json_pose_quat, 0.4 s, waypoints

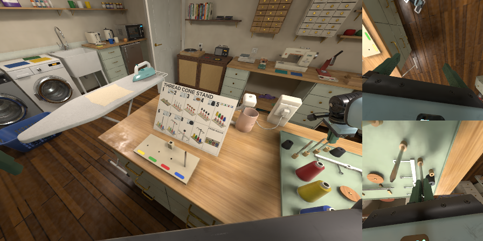R 439 -752 115, -16 -35 -92, 92 -38 -2, 7. L 280 396 311, 0 0 -100, -43 90 0, 110. Base. Camera 146 -8 565, 74 -7 -67, -10 -100 0
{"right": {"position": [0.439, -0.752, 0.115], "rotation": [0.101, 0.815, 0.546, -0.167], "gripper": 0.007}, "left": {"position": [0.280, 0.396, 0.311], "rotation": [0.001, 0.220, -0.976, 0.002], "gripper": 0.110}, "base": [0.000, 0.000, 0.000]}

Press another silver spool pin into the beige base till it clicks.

{"right": {"position": [0.440, -0.727, 0.237], "rotation": [0.098, 0.831, 0.520, -0.171], "gripper": 0.000}, "left": {"position": [0.281, 0.396, 0.311]}}
